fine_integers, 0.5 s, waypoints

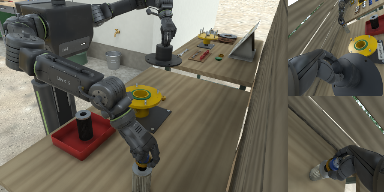R 727 -349 154, 0 0 -100, 100 0 0, 34, tips 13 16 104, 20 63 105, 5 63 105, -8 36 47, -18 35 42. L 507 222 292, 0 0 -100, -71 70 0, 27, tips 13 -19 104, 20 -58 105, 6 -58 105, -9 -36 47, -18 -35 43. Base. Camera 906 -682 572, -42 75 -51, 86 51 4
72669,-34894,15379,22223,22192,26,3434,1271,1593,10424,2020,6318,10530,547,6257,10501,-830,3553,4715,-1843,3482,4248,50698,22230,29219,-12074,29001,17,2684,1308,-1878,10444,1992,-5834,10513,580,-5811,10537,-893,-3594,4688,-1843,-3507,4275,0,0,0

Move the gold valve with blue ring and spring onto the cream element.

72572,-34810,12928,22101,22321,81,1971,1440,3476,9953,1899,5334,10336,526,5280,10210,-841,3524,4748,-1781,3393,4317,50631,22224,29471,-12063,28965,16,1201,1407,-3596,9940,1877,-5085,10317,497,-4999,10227,-913,-3620,4680,-1779,-3411,4372,-6,18,1
